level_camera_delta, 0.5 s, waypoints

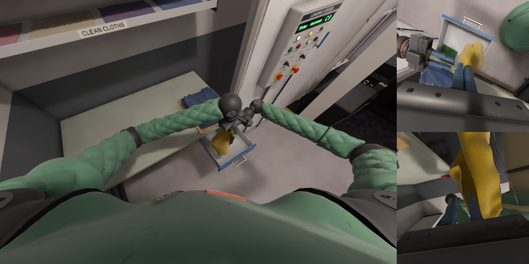R 187 666 450, -82 28 -51, 53 0 -85, 22. L 165 573 376, 23 96 14, -72 26 -64, 2. Base. Head 0 58. Camera 1665, 0 85 52, 100 0 0

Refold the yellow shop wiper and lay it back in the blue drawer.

R454515473500500500500 L500500500500500500501 B500500500 E500499
